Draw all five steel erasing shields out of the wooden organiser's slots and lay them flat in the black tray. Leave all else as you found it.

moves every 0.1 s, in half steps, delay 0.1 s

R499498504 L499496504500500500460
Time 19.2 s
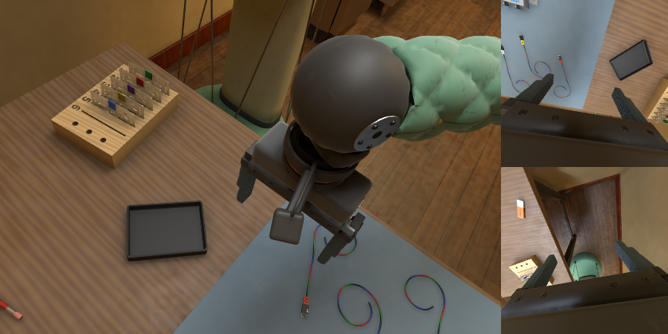C554 R369585391500600500420500560110e350580506 L526601308500600500420500560110e637560368

L491498511500504500460
L480500521500512500460
L461504540500524500460
L439508563500538500460
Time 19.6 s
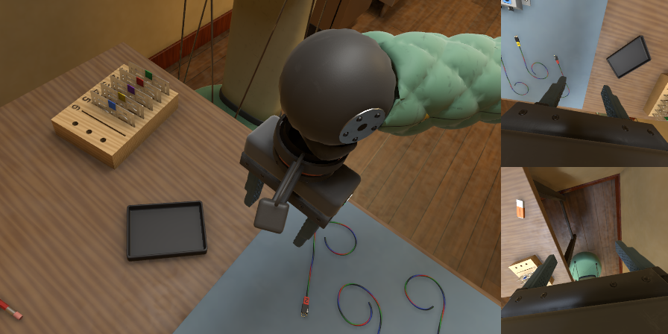C554 R369585392500600500420500560110e350580506 L521602312500600500427500568046e635562367

L424512576500546500469
L416512583498550501500
L415512585498552501500
L415514587500552500500
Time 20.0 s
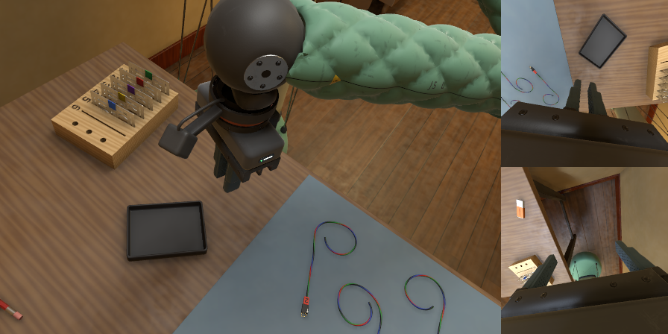C554 R369585391500600500420500560110e350580506 L503605329500600499457501590015e624568363

L415514585500552500500e422534475
R501496502 L415514585500552500500
L416512583500550500500
L413514586500552500500
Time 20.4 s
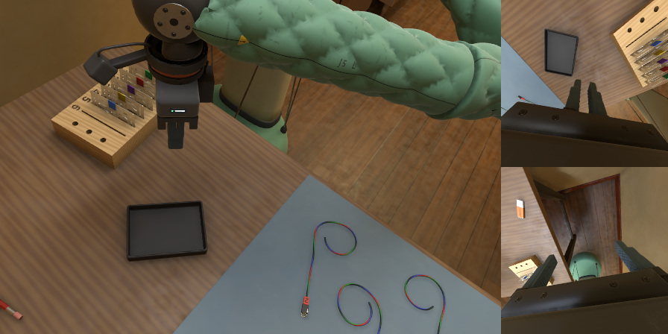C554 R369585391500600500420500560110e350580506 L484609348500600499495501600015e608575358

L416512583500550500500
L415514585500552500500
L420516581500550500500
L428522575502544499500
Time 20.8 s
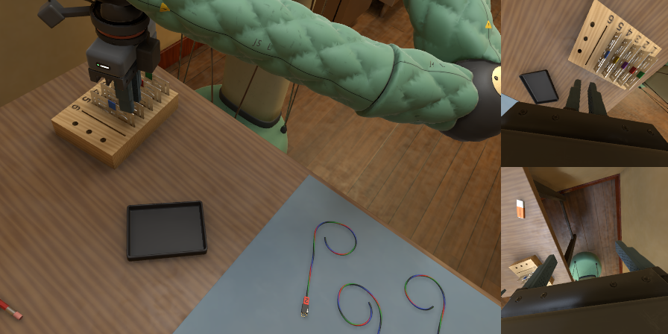C554 R369585391500600500420500560110e350580506 L466613366500600499534501594015e589582355

L448524553500530500500
L470526531501518502500
L488518515501508502500
L498508507
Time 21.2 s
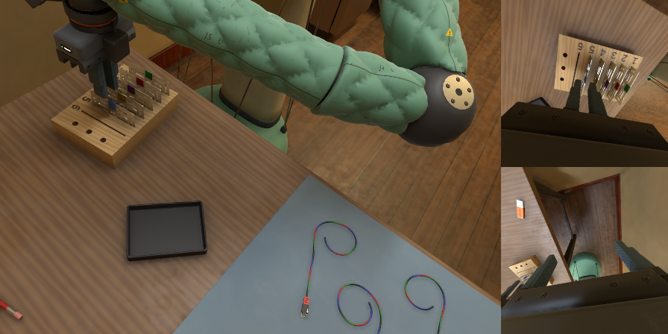C554 R369585391500600500420500560110e350580506 L458619373500600500549500587015e581586356

hold
L501500502500500500500
hold
hold
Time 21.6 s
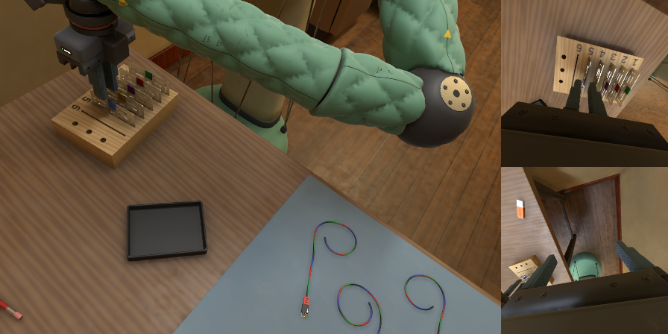C554 R369585391500600500420500560110e350580506 L458619373500600500549500587015e581586356

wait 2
L501496504
L503494503e494494496
L503494503
hold
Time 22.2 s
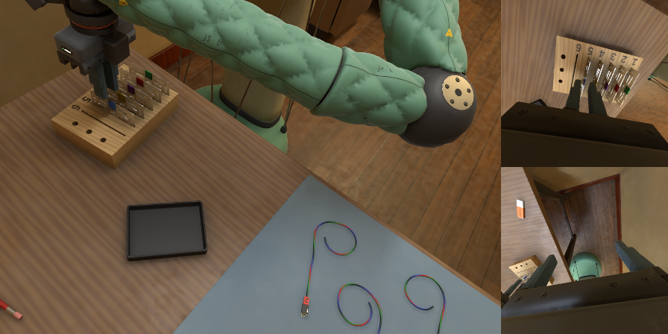C554 R369585391500600500420500560110e350580506 L458619374500600500549500587015e581585355

hold
hold
L502500499500502500500
L506506498
L506514498
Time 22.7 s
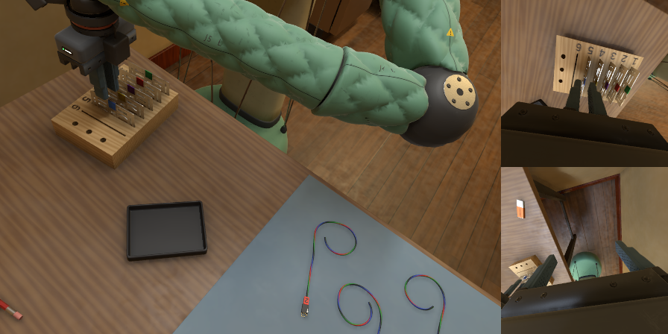C554 R369585391500600500420500560110e350580506 L459620373500600500549500587015e582585355

L504520501
L503522501
L501522502
L501522504
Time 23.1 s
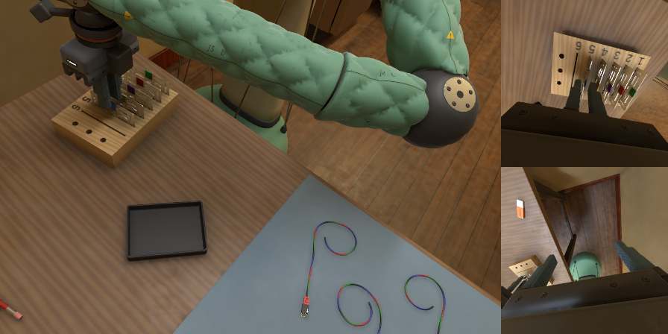C554 R369585391500600500420500560110e350580506 L459625373500600500549500587015e583587356

L501518504
L501510502
L501504502
hold
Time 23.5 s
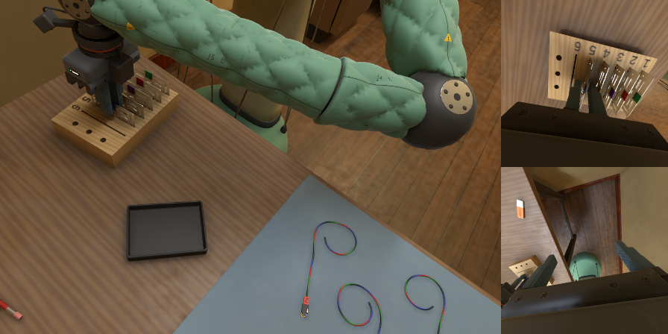C554 R369585391500600500420500560110e350580506 L459628373500600500549500587015e583589357

hold
L499498503500500500485
hold
hold
hold
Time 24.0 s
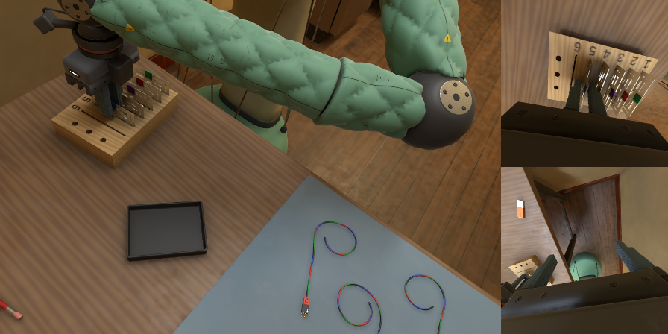C554 R369585391500600500420500560110e350580506 L459628373500600500549500587000e583589357

hold
hold
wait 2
L501486502
L501470502
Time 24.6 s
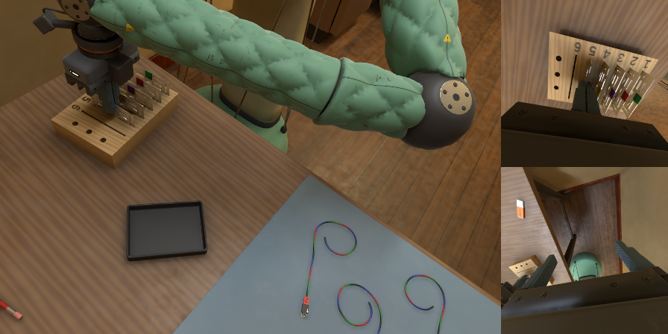C554 R369585391500600500420500560110e350580506 L459628373500600500549500587000e583588357

L501452502
L502440499498498501500
L510446486494494502500
L521460468486488503500
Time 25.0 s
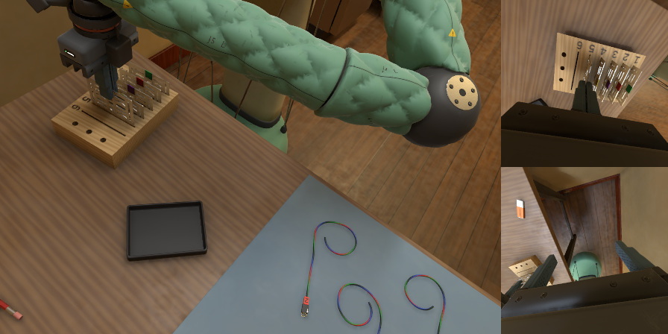C554 R369585391500600500420500560110e350580506 L460617371499600498547502588000e583584355

L534486442476478504500
L544508424470470504500
L551520412466468505500
L554522408462466506500
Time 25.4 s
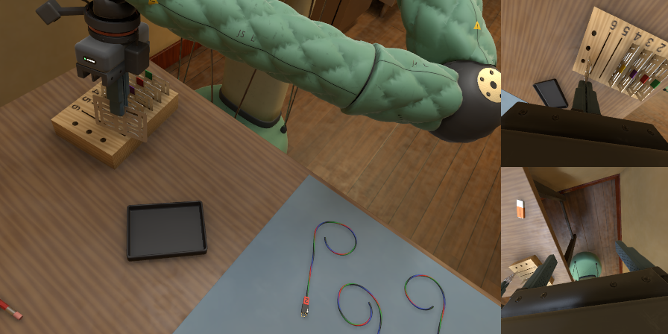C554 R369585391500600500420500560110e350580506 L468618356499597477529522593000e594581356

L554520408460464507500
L553518411462466506500
L555518410462466506500
L553518413462466506500e526498508
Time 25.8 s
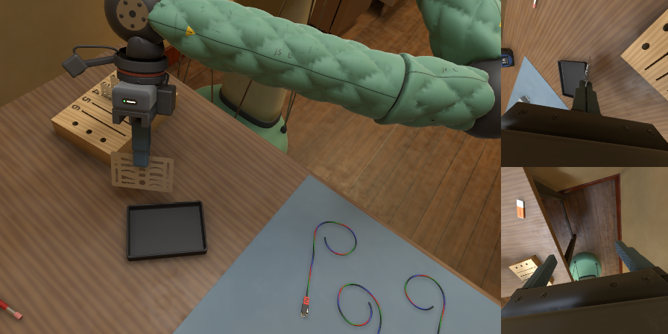C554 R369585391500600500420500560110e350580506 L480622335504587451503549587000e604580358

L545516426468472504500
R499498504 L535510446476478504500
L520504472486488503500
L507498489
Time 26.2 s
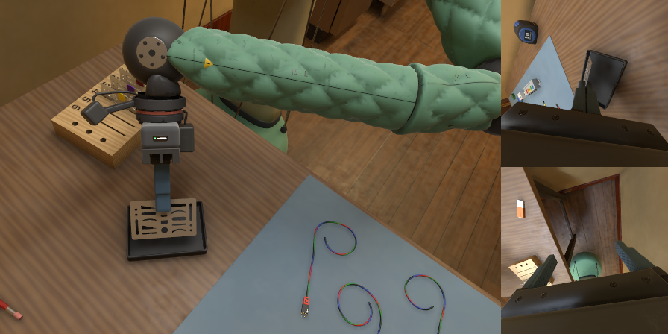C554 R369585391500600500420500560110e350580506 L488625322511577437487564576000e609579360

L500498500498498501500
hold
hold
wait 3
L497496503
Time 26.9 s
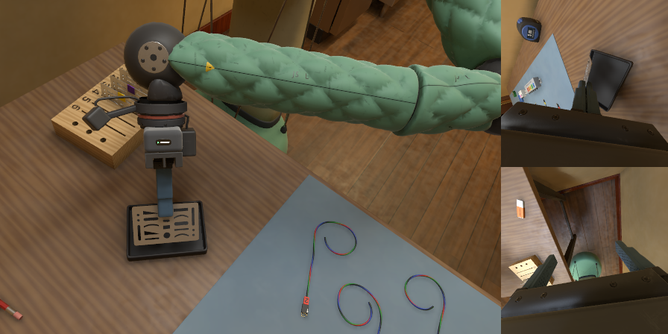C554 R369585391500600500420500560110e350580506 L488626322511577437486564575000e609580360

hold
hold
hold
L504506505
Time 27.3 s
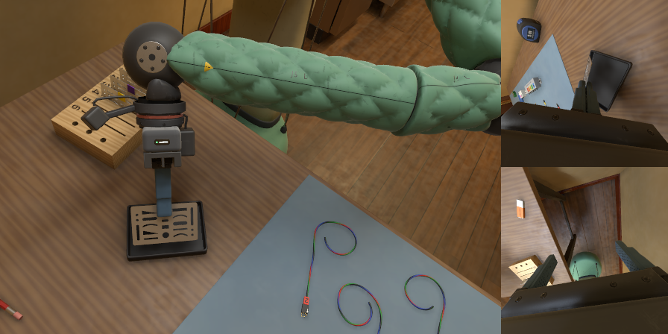C554 R369585391500600500420500560110e350580506 L488626322511577437486564575000e608580360

L506518504499500498500
L503524503
L501520502
L501512502
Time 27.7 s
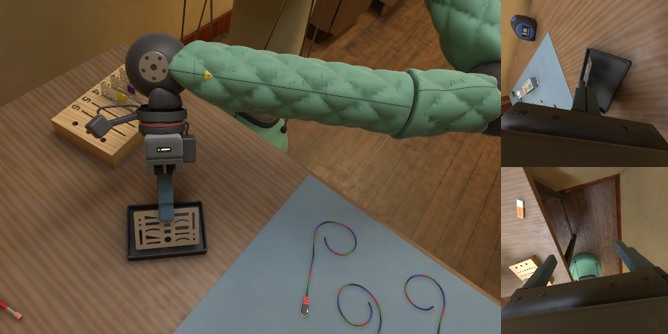C554 R369585391500600500420500560110e350580506 L489631322512576437487564575000e609582361

L501504502498500501514
hold
hold
hold
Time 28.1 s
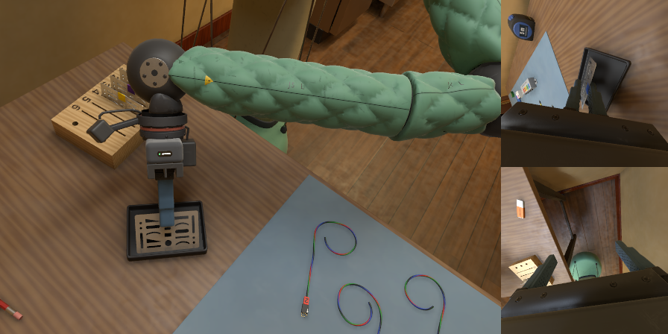C554 R369585391500600500420500560110e350580506 L489632322511576436487565575014e609582361

L499498503
L498508507
L499516515
L497520518
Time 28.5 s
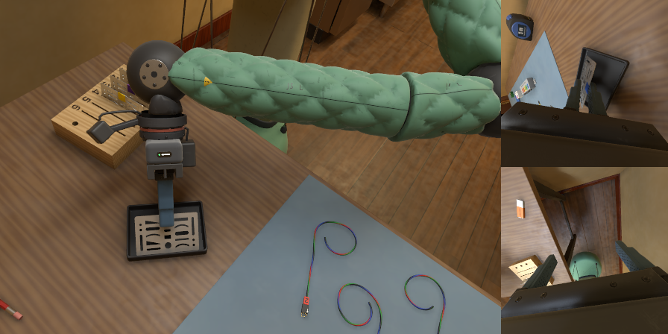C554 R369585391500600500420500560110e350580506 L489634323511576436487565575014e609583361

L497518518
L496510520
L496500520
L499496515
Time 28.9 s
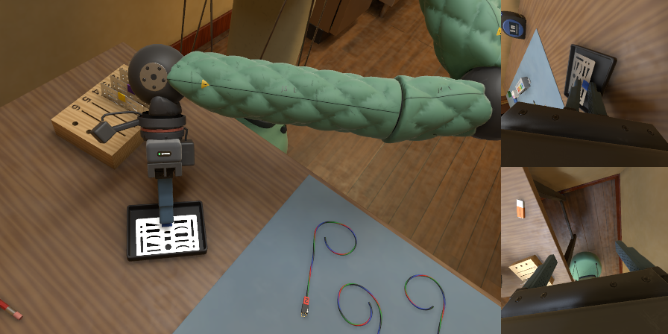C554 R369585391500600500420500560110e350580506 L488637327511576436487565575014e608585362

hold
hold
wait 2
L496486508
L493474517502500499500
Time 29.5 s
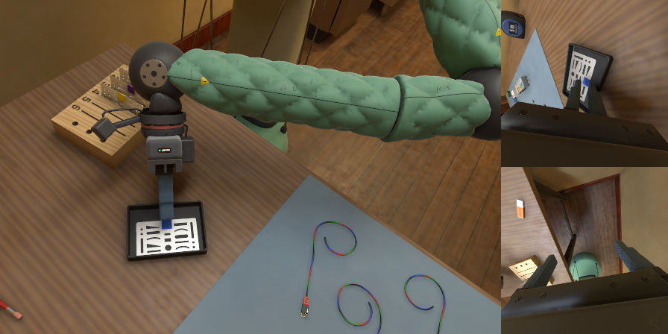C554 R369585391500600500420500560110e350580506 L488637327511576436487565575014e608585362

L486464534506506498500
L478458549514512497500e479490488
L468460568524520496500e472490486
L457466580532530496500e466496488
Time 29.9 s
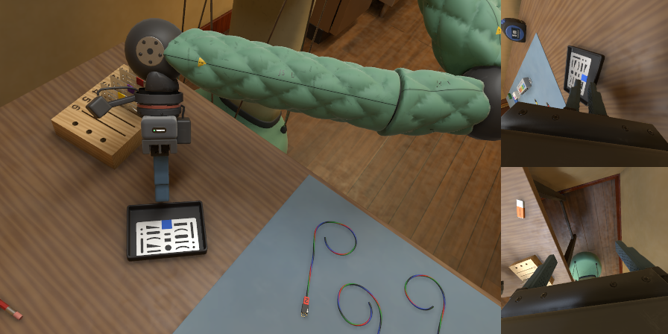C554 R369585391500600500420500560110e350580506 L484629336508581442493559580014e605583360

L452468585536534494500e460500488
L453468587536534494500e456502487
L455470587536534494500
L454472589538534494500
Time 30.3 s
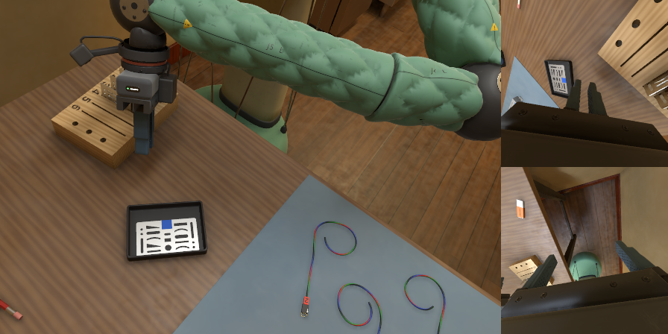C554 R369585391500600500420500560110e350580506 L474623354500593463517536592014e598582357

L454474591540534493500
L457482586538532494500
L462490576532530496500
L473496558524522496500
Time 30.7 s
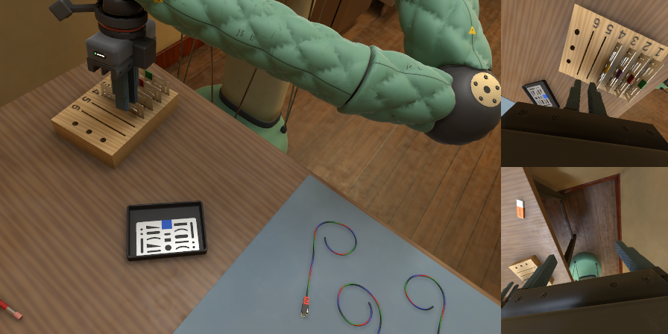C554 R369585391500600500420500560110e350580506 L465619372499600491541509591014e587585356

L484500535514512497500
L494500515506506500500
R503496501 L500498506
hold
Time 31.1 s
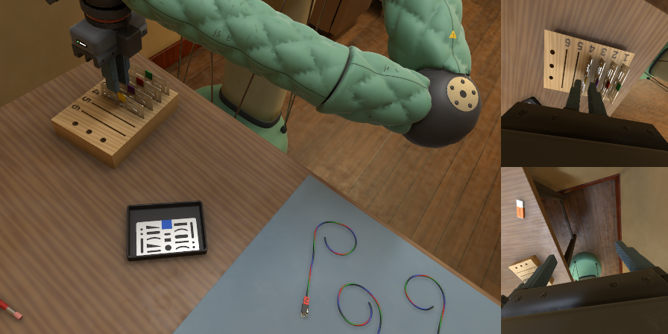C554 R369585391500600500420500560110e350580506 L462619378500600500549500587014e584587356

hold
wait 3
L503498501
R501496504
hold
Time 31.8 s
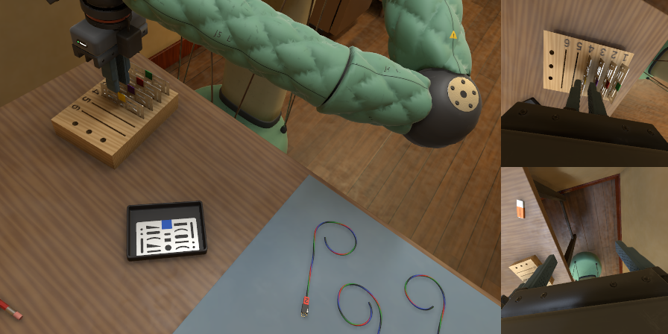C554 R369585391500600500420500560110e350580506 L462619378500600500549500587014e584587356

hold
R501498502
L501500502
L501512502
L501526504
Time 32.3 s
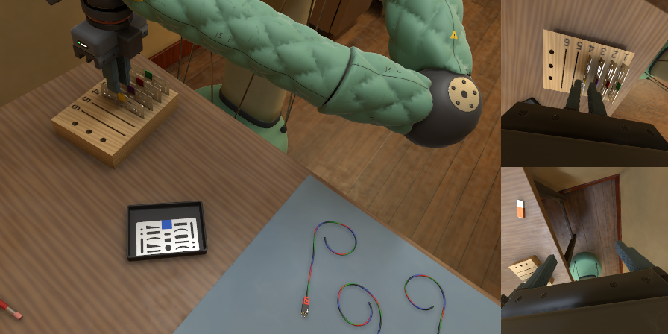C554 R369585391500600500420500560110e350580506 L462621378500600500549500587014e584587357

L501534504
L501532502
L501524502
L501512502
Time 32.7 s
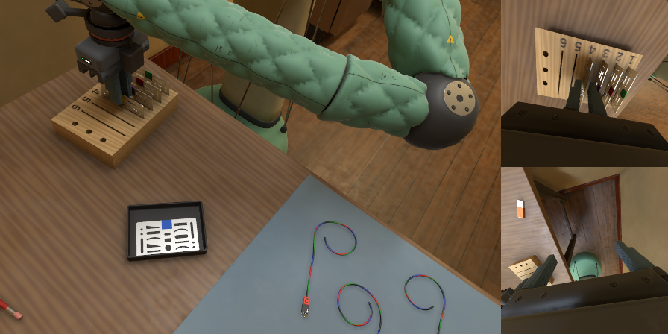C554 R369585391500600500420500560110e350580506 L462628378500600500549500587014e585590358

L501504502
hold
hold
L501496502500500500486
hold
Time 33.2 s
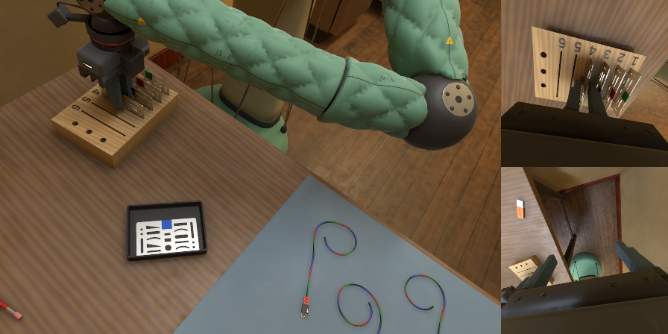C554 R369585391500600500420500560110e350580506 L462629378500600500549500587014e585590358

hold
hold
hold
hold
L501484502
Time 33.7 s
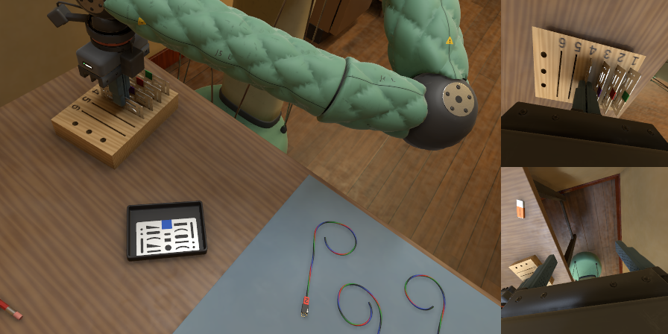C554 R369585391500600500420500560110e350580506 L462629378500600500549500587001e585590358

L501468502
L501446504
L501434502e482470485
L505438490494496500500e495454478
